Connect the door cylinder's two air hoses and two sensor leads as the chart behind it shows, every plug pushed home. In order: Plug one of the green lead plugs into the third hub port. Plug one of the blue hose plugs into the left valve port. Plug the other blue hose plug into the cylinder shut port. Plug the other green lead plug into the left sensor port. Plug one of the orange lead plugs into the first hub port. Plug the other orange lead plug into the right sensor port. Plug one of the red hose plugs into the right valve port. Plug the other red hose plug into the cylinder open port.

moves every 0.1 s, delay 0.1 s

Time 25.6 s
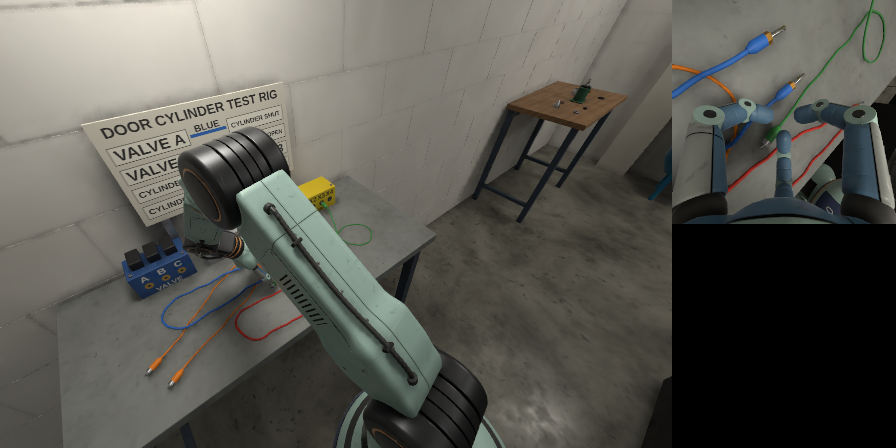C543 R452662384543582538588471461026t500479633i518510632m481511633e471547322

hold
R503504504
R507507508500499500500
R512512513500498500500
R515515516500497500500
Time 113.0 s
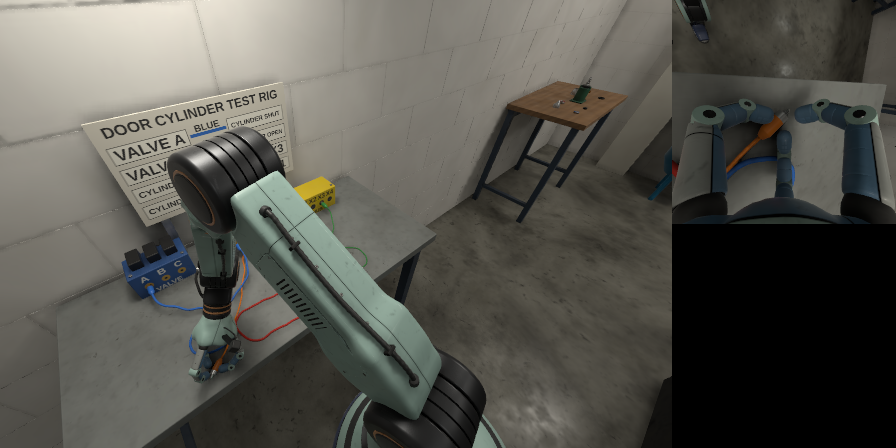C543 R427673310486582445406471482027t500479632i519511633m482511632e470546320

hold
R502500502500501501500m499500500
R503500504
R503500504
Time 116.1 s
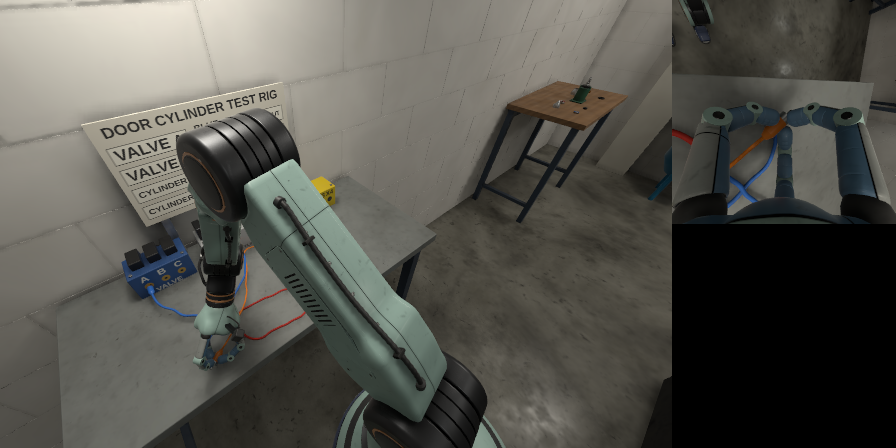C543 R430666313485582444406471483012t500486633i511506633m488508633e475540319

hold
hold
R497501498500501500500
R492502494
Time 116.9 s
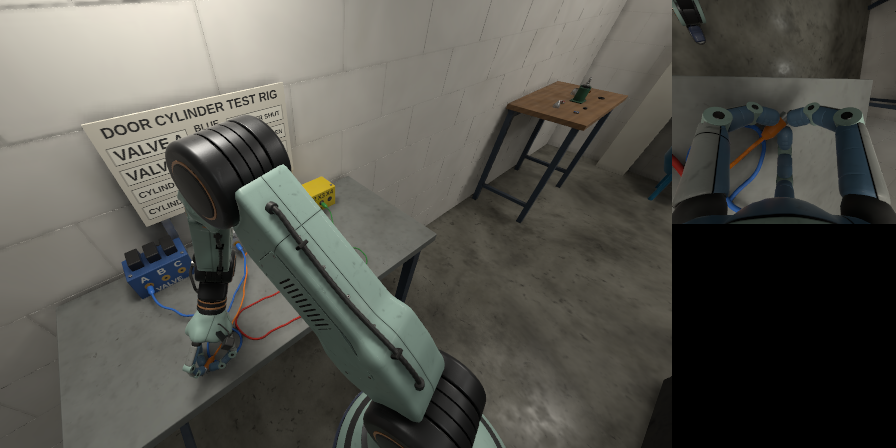C543 R425667308483582445405471486012t500486633i511506633m488508633e472541317

R490510493
R495510497
R499508499
R500506500t500504498i496498497m504497497
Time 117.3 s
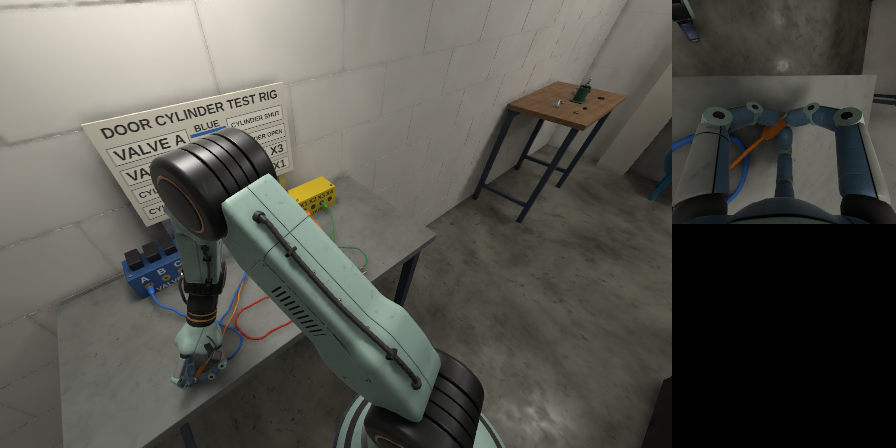C543 R420672305482582446405471488012t500486633i511506633m488508633e468544315

Rt500501499i499499499m502499499
Rt500499500i501501500m499500500
Rt500496500i503502500m497502500
Rt500494500i505503500m495503500
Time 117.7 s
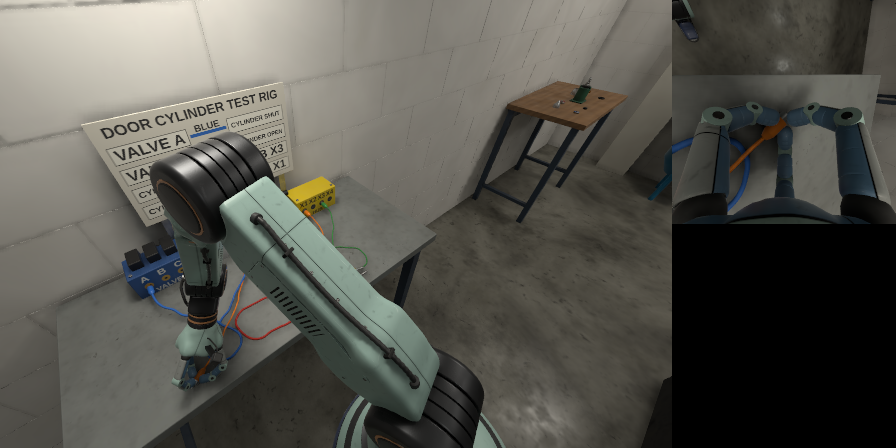C543 R420673305482582446405471488012t500485633i511506633m488509633e467546316

Rt500493500i507504500m493503500
Rt500496500m496501500
hold
hold
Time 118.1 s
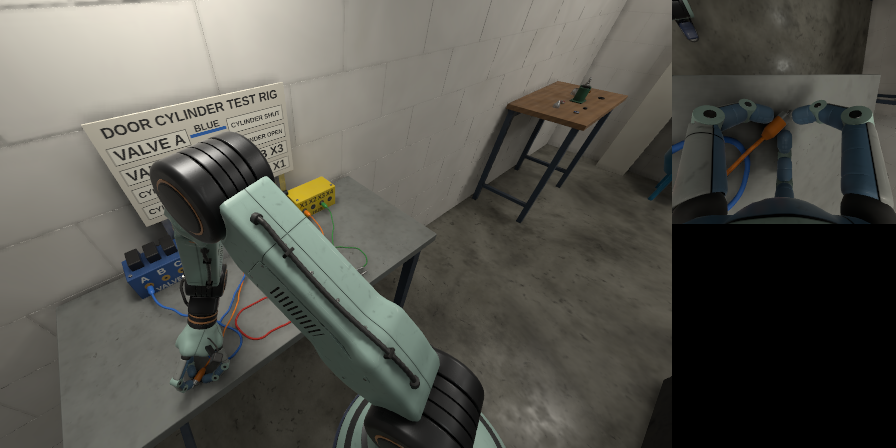C543 R420673305482582446405471488026t500478633i517510633m482511633e467545316

hold
hold
hold
R501500501
R501501503
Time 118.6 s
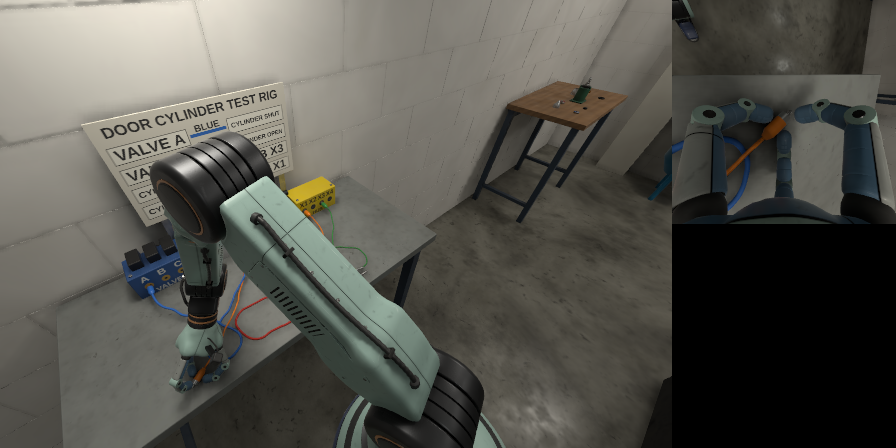C543 R420673305482582446405471488027t500478633i519511633m481511633e467545316

R501501503
R501501503
Rt500501499
hold
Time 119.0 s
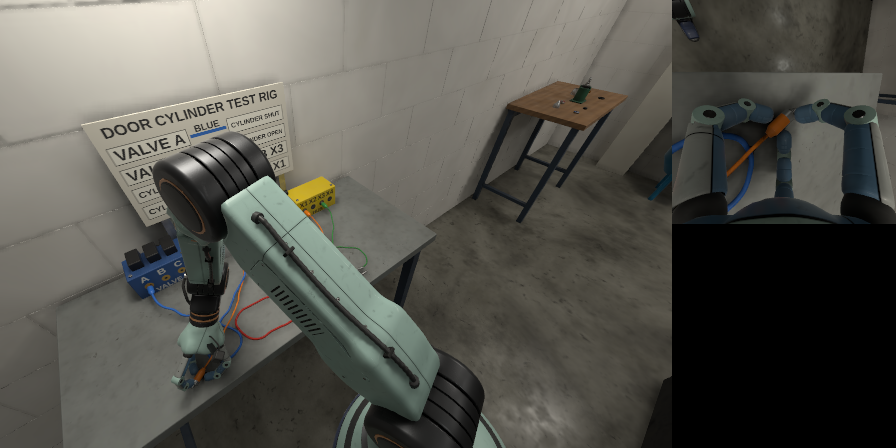C543 R420673306482582446405471488027t500478633i519511633m481511633e467546316

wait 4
R500501500t500505500i495497500m505497500
hold
hold
R500501500t500503500i495497499m505497499
Rt500503500i499500499m505497499
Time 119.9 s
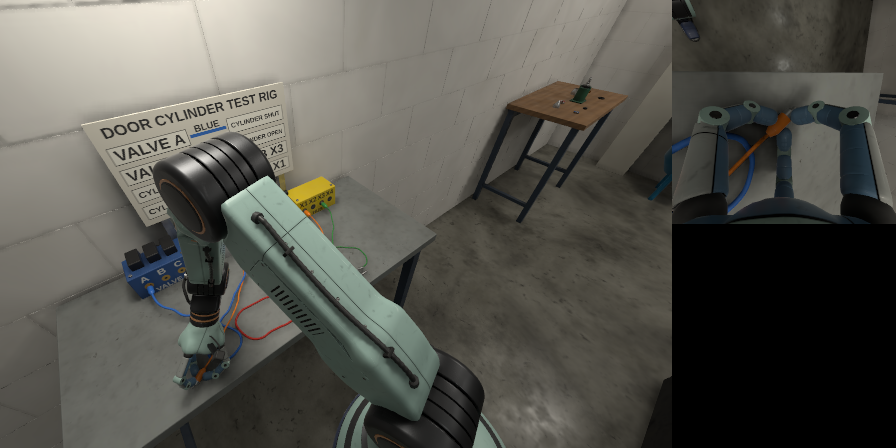C543 R420674306482582446405471488018t500483632i514508633m485509633e467546317

Rt500499500i498499499m501499499
R500500500t500501498i496498497m503498497
R500498500t500503497i495497497m504497496
R500494500t500504497
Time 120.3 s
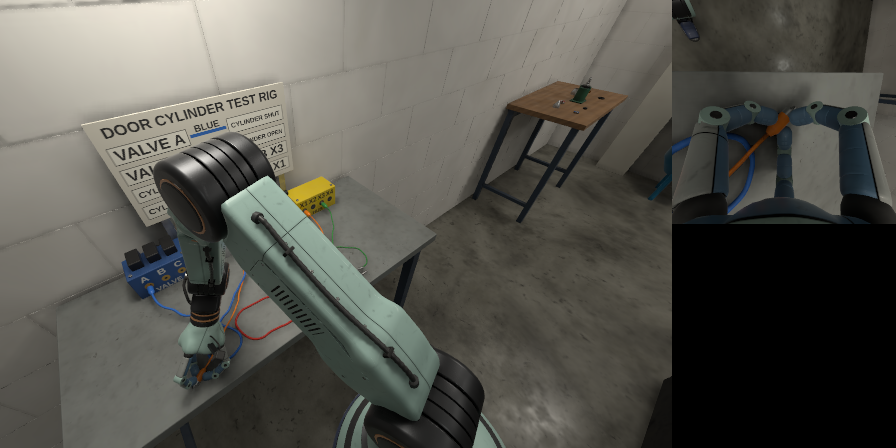C543 R420674306482582446405471488015t500483633i513507632m488508632e467546317

R500490500t500502499i499499500m501498499
R500486500t500502499m501497499
R500485500t500503499i499500500m502496499
R500488500t500502499i500500501m501497499
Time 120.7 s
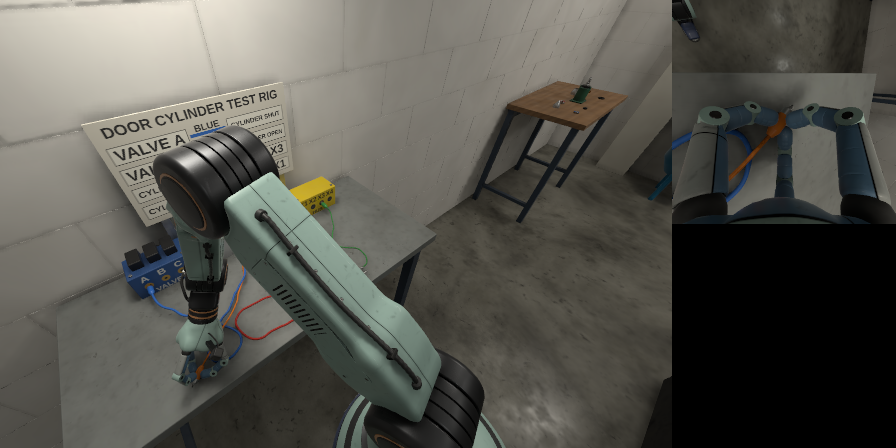C543 R420670306482582446405471488012t500484632i510506630m488508632e469543315

R500492500t500503498i499499499m503497498
Rm503496497
hold
Rt500504498i498499500m504495498
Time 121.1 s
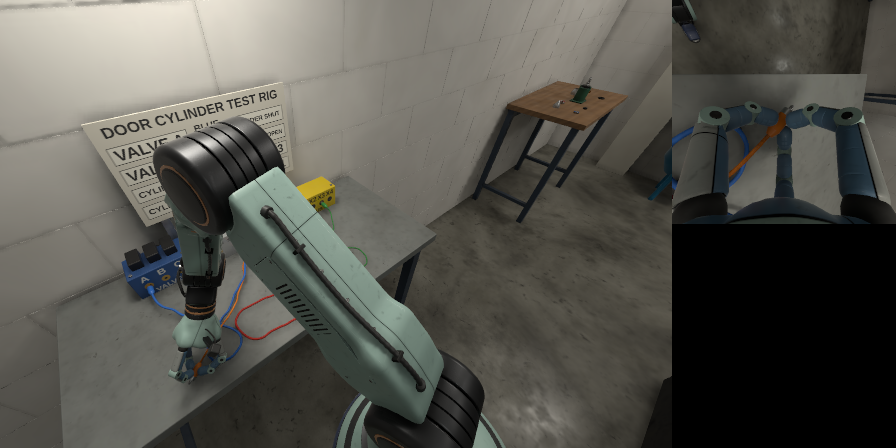C543 R420666306482582446405471488011t500484632i510505630m488508632e471541314

hold
R500499500499501500500
R501496504499504501500
R503492509499508501500
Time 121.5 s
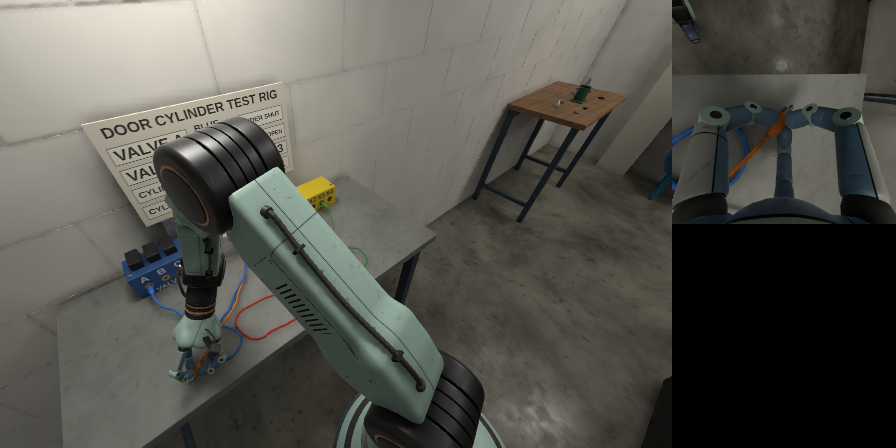C543 R420666306481582446405471489011t500484632i509505631m488507633e471541314

R506487516499515502500
R509483524498522503500
R512482530498525503500
R514482533498527503500
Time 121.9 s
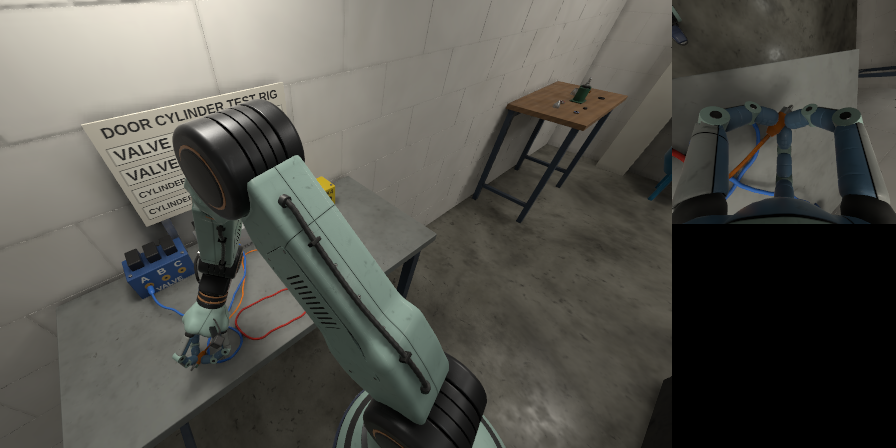C543 R422660313467580450406468510011t500484632i509505631m488507633e478536316

R515484535499527503500t500505497m503494496
R516486538500527503500i500499499
R517488540500526503500i499499499m504494496
R518490543500527503500t500506497i499498499
